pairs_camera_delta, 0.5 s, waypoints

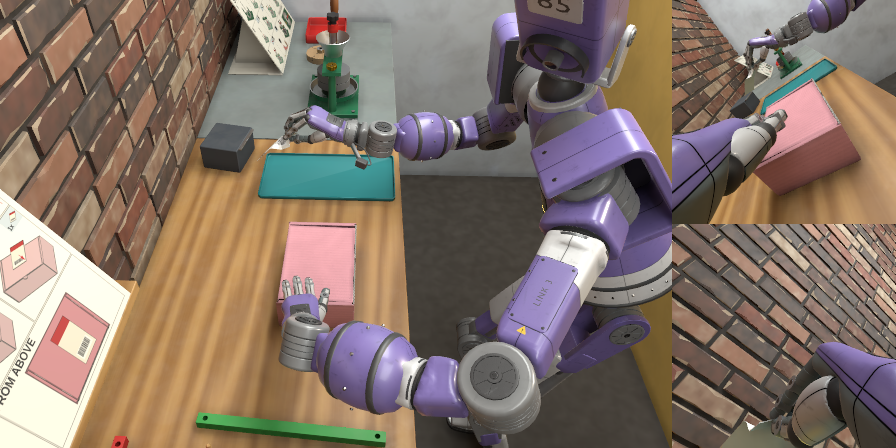R -113 -212 1374, -84 26 48, -50 -69 -52, 0, tips 15 41 124, 21 50 125, 4 51 124, -13 46 121. L -52 204 1071, -2 57 82, 14 81 -56, 29, tips 55 -104 74, 27 -143 96, 4 -153 102, -18 -145 97. Base. Camera 1752, -1 -73 -69

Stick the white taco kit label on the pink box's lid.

R: position x=+46 y=+89 z=-100 rotation rx=+0.0 ry=-3.3 rz=-2.7 thumb thumb_x=+2 thumb_y=+3 thumb_z=-1 index index_x=-1 index_y=-5 index_z=-2 middle middle_x=+0 middle_y=+0 middle_z=+0 ring ring_x=+0 ring_y=+0 ring_z=+0 | L: position x=+0 y=+0 z=+0 grip=+1 middle middle_x=+0 middle_y=-1 middle_z=-1 ring ring_x=+0 ring_y=+0 ring_z=+0 | base forward=+0 left=+0 turn_left=+0.0
